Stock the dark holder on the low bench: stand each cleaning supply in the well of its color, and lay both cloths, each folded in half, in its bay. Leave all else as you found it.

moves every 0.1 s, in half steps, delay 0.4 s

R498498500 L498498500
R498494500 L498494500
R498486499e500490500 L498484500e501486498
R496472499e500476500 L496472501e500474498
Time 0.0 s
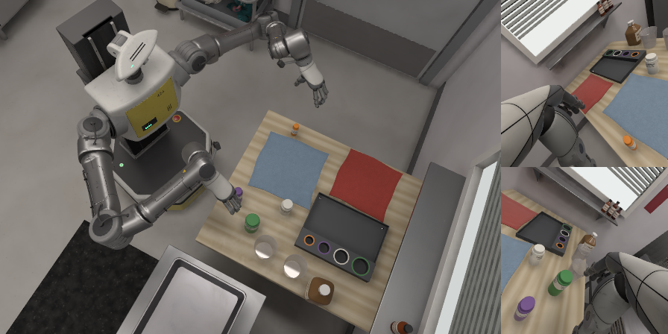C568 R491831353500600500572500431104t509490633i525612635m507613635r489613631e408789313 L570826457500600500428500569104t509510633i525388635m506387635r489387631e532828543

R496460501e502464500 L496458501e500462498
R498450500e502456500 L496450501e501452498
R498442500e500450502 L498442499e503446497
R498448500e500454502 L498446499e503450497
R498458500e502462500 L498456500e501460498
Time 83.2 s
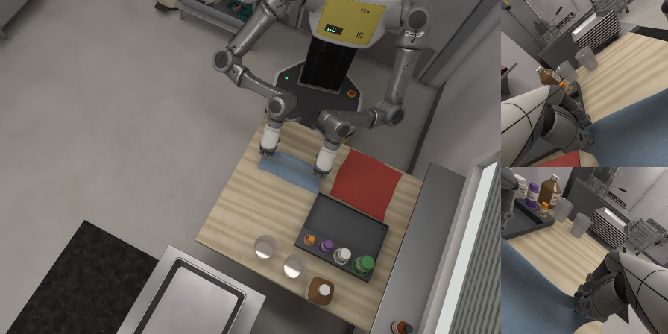C568 R537865410502600498463499407001t516538635i525554636m507556635r489551632e491836501 L585865389503600497532502595001t517460635i525442635m506443636r489449631e663850452

R547478431492502502500t502521493 L544478426492500502500t502479492
R545484432492502502500t502521493e546480444 L544484426492502502500t502479492
R545488430490500502500t502521493e547478446 L544488426492502502500t502479493
R545492428490500502500t502521493e552480449 L544492426491500504500t502479493
R547496429490502502500t502521493 L544496426491500504500t502480493
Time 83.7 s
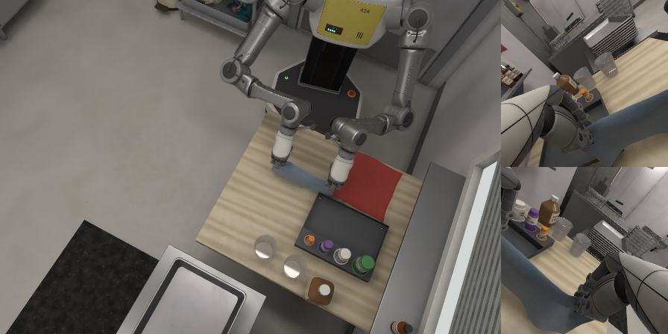C568 R547853393499600493463493407001t516538635i525554636m507556635r489551632e501831484 L594853372501600493532506594001t517460635i525442635m506443636r489449631e668843443

R547498429491502504500t502521493 L544498426490500502500t502480493
R545498430491500504500t502521493 L544500426492500502500t502480493
R545500430490500502500t502521493 L544500426492500502500t502480493
R545502430490500502500t502521493 L544500426490500502500t502480493
R545502430490502502500t502521492 L544502426491500504500t502480493
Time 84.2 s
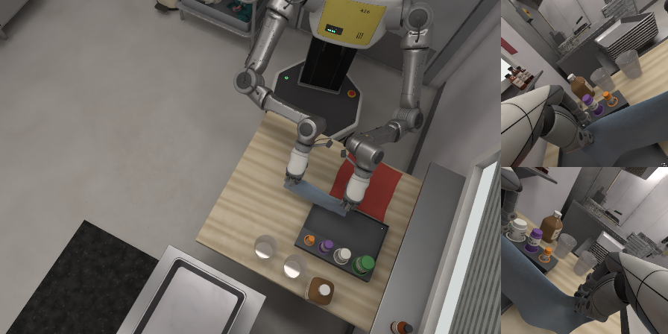C568 R560850373497599487462487408001t516538635i525554636m507556635r489551632e515826469 L606850351499599487533513594001t517459635i526442636m506442636r489449631e675836437

R545504430490502502500t502521492 L544504426491500504500t502480493
R543506430490500502500t502521492e582462466 L544506426490500502500t502480493
R543510430490500502500t502521493e592458470 L542510426490500502500t502480493
R537518440490500502500t502521493e598464479 L536518436492500502500t502480493
R531534458492500502500t502521493e590472489 L528532454494500501500t502480493
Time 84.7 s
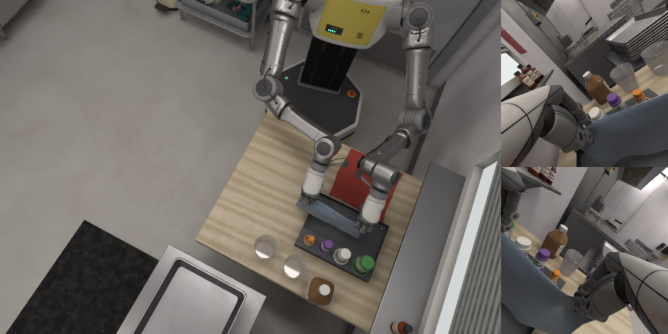C568 R572851353494598481462480410001t516538635i525554636m507556635r489551632e534819458 L617851330497598480533519592001t517459635i526442636m506442636r489449631e677829432

R520540481492500500500t502521493e561486496 L520542479494500501500t502480493
R510542506t502521493m499494497e517506502 L514546507494500501500t502480493
R508544525496500501500t502521493e496520507 L512544524494500501500t502480493
R510544533496500501500t502521493e491530513 L514542532t502480493
R515540536496500501500t502521493 L515540536496500501500t502480493m500509496
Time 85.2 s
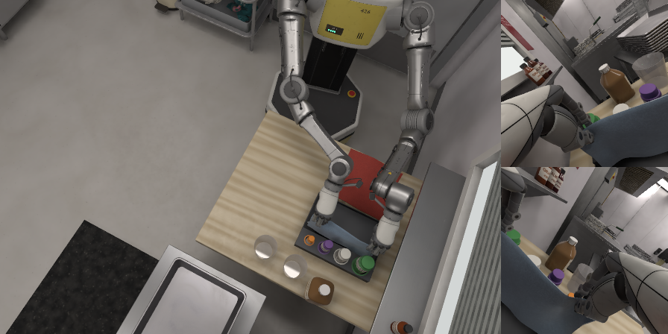C568 R583856335491597476462474411001t516538635i525554636m507556635r489551632e557809451 L628856311495597475533525591001t517459635i526442636m506442636r489449631e675822427

R515538538496500501500t502521493 L515538538494500501500t502480493
R517536539496500501500t502521493 L517538537494500501500t502480493
R517534539494500501500t502521493 L517536539494500501500t502480493
R518532541494500501500t502521493 L519534539494500501500t502480493
R518532541495500503500t502521493 L520532541493500504500t502480493e526534539
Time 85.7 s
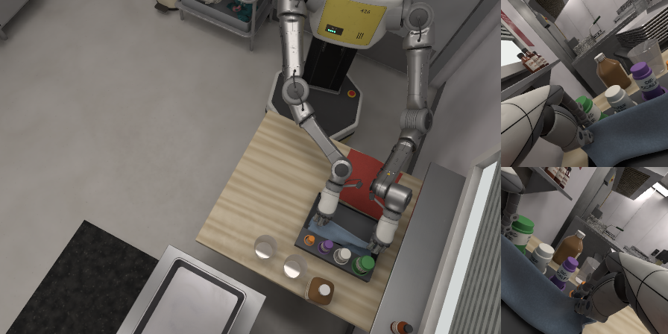C568 R587868340490595472462470413001t516538635i525554636m506556635r489551632e556814453 L632867316493596471533529590000t517458635i526441636m506442637r489449631e679831433

R518530543493500504500t502521493 L518530541491500504500t502480493e525534543
R520530542491500504500t502521493 L520530542490500502500t502480493
R520528542491500504500t502521493 L520528542490500502500t502480493
R518524541491500504500t502521493 L518524541491500504500t502480493
R514516532t502521493e500516510 L513516530493500504500t502480493
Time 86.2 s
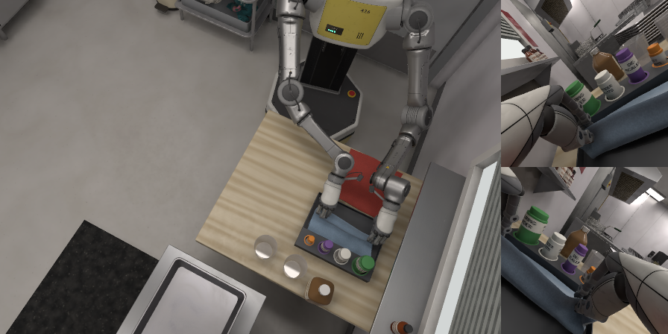C568 R592877349488594467462465414001t516538635i525554636m506556636r489551632e553824458 L637877325492593465532535588000t517458635i526441636m507442637r489449631e687842445

R506508515496500501500t502521493e502504501 L508508515t502480493
Rt502521493 Lt502480493m499510496
Rt502521493 Lt502480493
R499496502502500500500t502521493 Lt502480493i497512496
Rt502521493 L499496502t502480492
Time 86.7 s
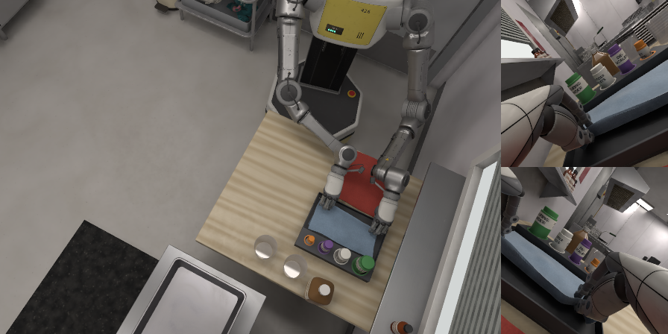C568 R597884359485590459464457417001t516538635i525554636m506556635r489551632e552831463 L642884335489590458531544585000t517458635i526441636m507442637r489449631e692851457

R499498502t502521493 Lt502479492
Rt502521493 Lt502479492
Rt502521493 Lt502478492
R497498503t502521493 L499498502t502478492
Rt502521493 L497498503t502478492
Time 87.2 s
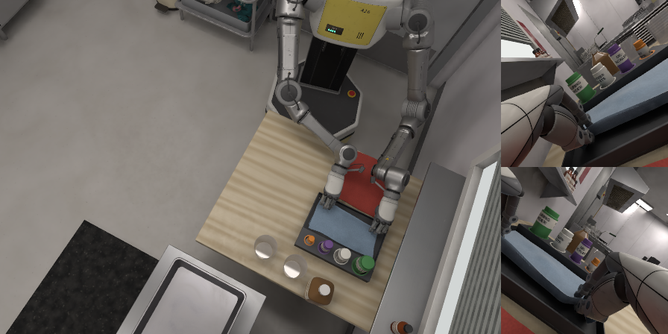C568 R597884359485590459464457417001t516538635i525554636m506556635r489551632e552831463 L642884335489590457531544584000t517459635i526442636m507443637r489449631e692852458

Rt502521493 Lt502478492
Rt502521493 Lt502478492
Rt502521493 Lt502478492
R499498502t502520493i497488495m500495497r500501500 Lt502479493r499499500
R499500502t500510496i499499499m500504499r499510501 L500498500t500491496i499501499m500499498r499490502
Rt498489499i501520502m500516500r499524502 L500500500t497513500i500481501m500485500r499474503
R499500502t496475499i501532502m500529501r500533500 Lt496528499i502467500m500465500r500467501
R499498502t495471499i501533499m500524500 L499496502t495533499i500473499m499470499r501474499
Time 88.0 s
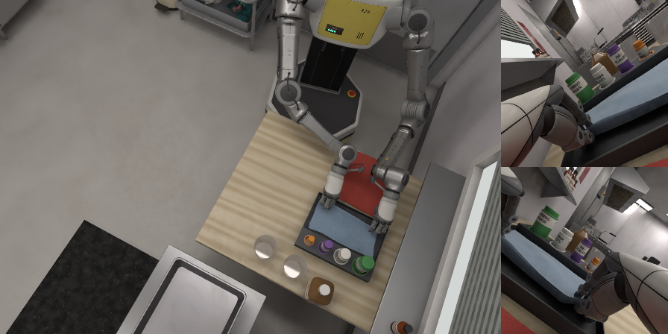C568 R597884360485590459464457417001t516538635i525554636m506556635r489551632e552831463 L642885336489590457531544584000t517459635i526442636m507443637r489449631e692852458

R499496502t497480500i498518498m500516500 Lt497522498i498482498m499482498r501488498
R501496504t498487499i498510498m500510499r500510499 Li498494499m500494498r500491498
R501498506t498486500 L501498504t498510500
R501496506t498485500m500504500 L501498506t498512500m500499500
R501496506t497483500 L501496506t498513500
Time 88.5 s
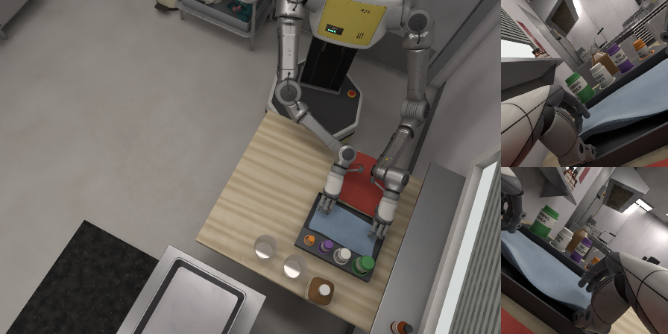C568 R596884359485590459464456418047t514521634i526585637m506584635r489584632e552831463 L642884335489590457531544584053t513482634i527413636m507412636r489415633e692852458

R501494506t497483499 L501494506t498513499
R504488509t497482499 L504490507t498514499
R507480513t497482498 L505482511t498513499
R508468517t497482498 L508468515t498513500
R509458522 L507458521
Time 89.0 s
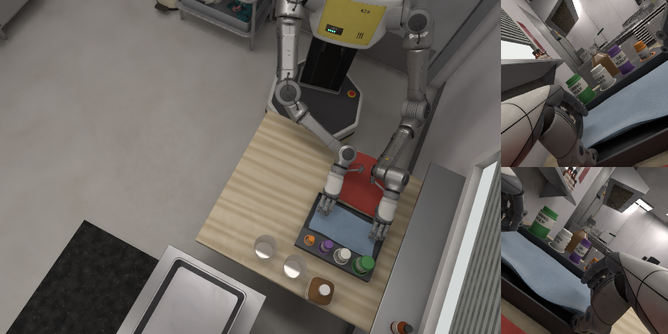C568 R596883359485590459464457417058t513517634i525591635m507591635r489592631e552831463 L642883335489590457531544584060t513485634i525408636m506409635r488408631e692851457

R516456543507498494500 L508456541507502496500
R521464563516498490500t501506501e472502505 L509464566517502492500t501496500
R529478577522498487500t502511502e478508509 L511478582522504489500t501492500
R536488584523498484500t502511502e489518515 L515490589525504486500t501492500
R547494584525498484500t501506501e506522515 L529496588529506485500t501495500
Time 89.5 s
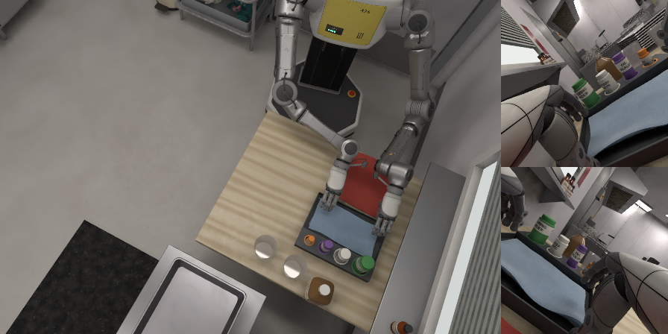C568 R598876363485590460464457417076t510499632i525591635m507591635r489592631e549830463 L644876339489590458531543585073t511498634i525408636m506409635r488408631e696851459

R555496577527498483500e521518511 L542496582529506485500
R566500571527498483500e535516510 L552500574527506485500
R566504560525500484500t500501500e543514508 L558504564527504485500
R554518545520500489500 L548518548522504489500
R534528529513500493500 L532528531515504492500
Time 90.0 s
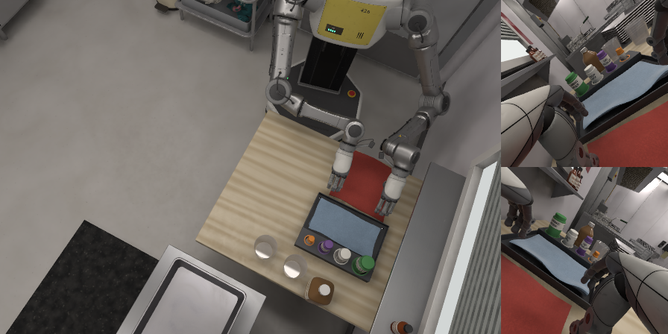C568 R608872384499598478461480410066t512509634i525591635m507591635r489592631e543834466 L650872361499598478538521590065t512490634i525408636m506409635r488408631e711847463

R516520515 L514520515
L503504505
hold
R499498502
R499502502 L499502502
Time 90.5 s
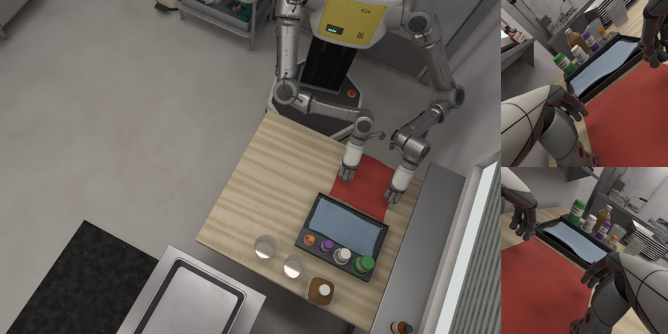C568 R622877397510599495460499408065t512510634i525591635m507591635r489592631e552839469 L662877375508600495542501591065t512490634i525408636m506409635r488408631e723841467

R499520504500498500500 L497520505502498500500
R497540505501498498500 L497540505
R497546505 L497546505
R499542502 L499542504
R500532502e503502503 L500530502
R499520502 L499520502
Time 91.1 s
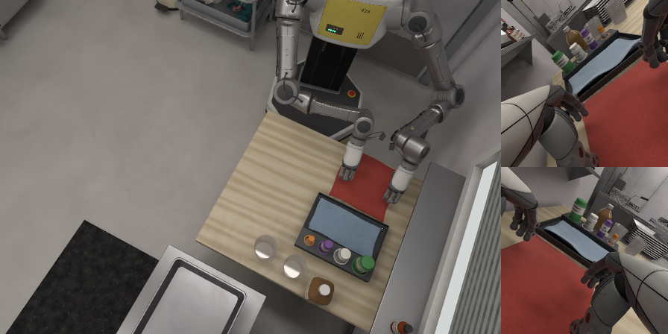C568 R623879397510599495461500408065t512510634i525591635m507591635r489592631e552840470 L662879375508600496541500591065t512490634i525408636m506409635r488408631e723841468

L499510502
R499504502
hold
hold
R499504502t500503500i500497500m500497501r500497500 Lt501496500i500503500m500503500r500504500
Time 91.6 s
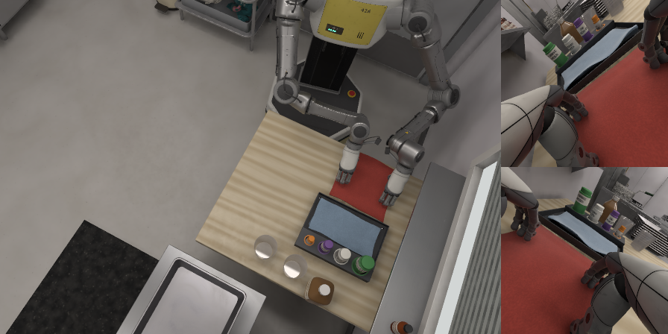C568 R623889398511599496461500408065t512510634i525591635m506591635r489592631e552842472 L662889376508600496541500591065t512490634i525409635m506409635r488408631e721845471

Rt501504500i500495500m500495501r500495500 Lt501494500i500505500m500505500r500505500
Lr500505500
Rt501504500i500495500m500495500r500495500 L500504502t501495500i500505500m500505500r500505500
Rt501504500i500495500m500495500r500495500 Lt501496500i500505500m500505500r500505500
Ri500495500m500495500r500495500 Lt501496501m500505500r500505500
Rt501504500i500495500m500495501r500495500 Li500505500m500505500r500505500
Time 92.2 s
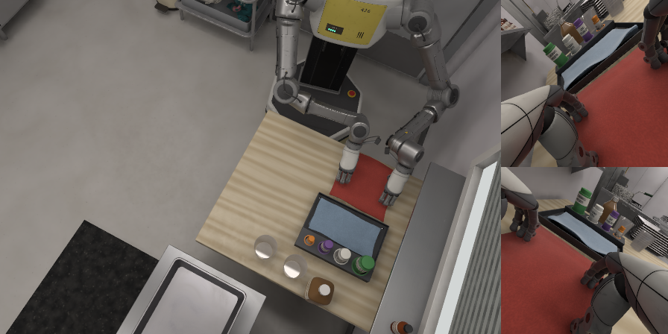C568 R623889398510599495461500408060t512512634i525588635m507589635r489589631e552842473 L662889375508600496541501591059t513486634i524410635m506412635r488412631e721845471

Rt501504500i500495500r500495500 Lt501496500i500505500m500505500r500505500
Rt501504500i500495500m500496501r500495500 L501506504t501496500m500505500r500505500
R499506502t501504500i500495500m500495500r500495500 Lt501495500i500505500m500505500r500505500
Rt501505500i500495500r500495500 L501504504m500505500r500505500
R499504502t501505500i500495500m500495500r500495500 Lt501496500i500505500m500506500r500505500
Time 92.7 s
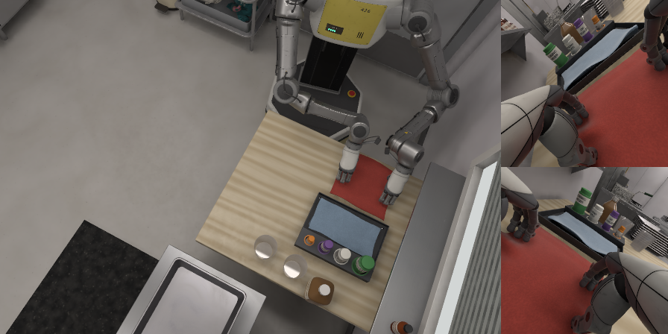C568 R623889398511599495461500408050t513517634i525581636m507584635r489582631e552842473 L662889375508600496541501591050t513482634i524413635m506418635r489419631e721845471

Rt501505500i500494500m499496501r500495500 Lt501495500i500505500m500506500r500505500
Rt501505500i500494500m499496501r500495500 Lt501495500m500506500r500505500
Rt501505500i500494500m500496501r500494500 Lt501495500i501504500m500506499r500505500
Rt501505500i500494500m500495500r500494500 Lt501495500i501504500m500506499r500505500
Rt501505500i500494500m500495500r500494500 Lt501495500i500504500m500506499r500505500
